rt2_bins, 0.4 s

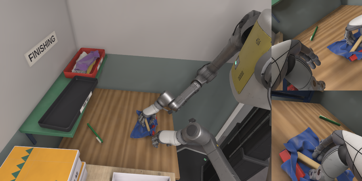R 469 10 22, 2 10 -99, 83 56 7, 30, tips 15 28 134, 25 73 135, 6 74 135, -11 74 131. L 341 182 137, 5 -12 -99, -99 -12 -3, 40, tips 14 -23 134, 25 -79 135, 7 -79 135, -11 -79 131. Base. Camera 363 647 885, 22 -71 -66, -94 -33 4

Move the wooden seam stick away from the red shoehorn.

0 128 128 128 128 128 128 207 129 133 128 128 125 128 128 124 128 128 124 128 128 128 128 128 128 128 157 128 128 128 128 128 128 128 128 128 128 128 128 128 128 128
